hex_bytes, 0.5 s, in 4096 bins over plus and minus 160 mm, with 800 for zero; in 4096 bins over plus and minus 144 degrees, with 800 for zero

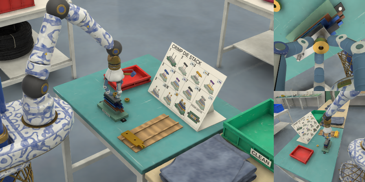R -96 1152 1739, 0 100 1, -53 1 -85, 24, tips 0 -19 146, 20 12 146, -15 8 146. Base. Camera 1279, 1 55 84, 100 -1 0

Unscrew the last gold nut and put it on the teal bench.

8058078017FD801500F548008557D97AE7B27C686A7DA7C6800800800
